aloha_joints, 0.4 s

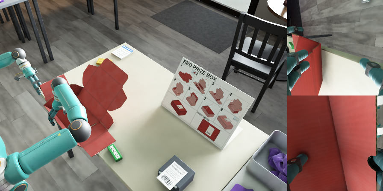R joints 126 44 -77 96 106 -90 -89, 467 1 826, -13 3 -99, -97 19 13, 99, tips 0 -60 145, 12 55 146, -12 58 147. L joints 52 79 -3 105 122 -84 -60, 466 244 851, -4 -73 -69, 6 68 -73, 93, tips 0 54 146, 12 -57 147, -12 -55 147. Torso joints 305. Base. Camera 163 -921 1913, 49 50 -72, 73 -68 2
[0.901, 1.373, -0.047, 1.836, 2.124, -1.461, -1.048, 0.74, 0.000, 0.054, 0.146, 0.012, -0.057, 0.147, -0.012, -0.055, 0.147, 2.197, 0.764, -1.350, 1.678, 1.846, -1.562, -1.549, 0.79, 0.000, -0.060, 0.145, 0.012, 0.055, 0.146, -0.012, 0.058, 0.147, 0.305, 0.000, 0.000, 0.000]

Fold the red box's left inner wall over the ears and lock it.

[0.931, 1.371, -0.050, 1.821, 2.131, -1.476, -1.049, 0.77, 0.000, 0.056, 0.146, 0.012, -0.056, 0.146, -0.012, -0.057, 0.147, 2.178, 0.756, -1.354, 1.667, 1.844, -1.554, -1.557, 0.76, 0.000, -0.057, 0.146, 0.012, 0.054, 0.146, -0.012, 0.057, 0.147, 0.305, 0.000, 0.000, 0.000]
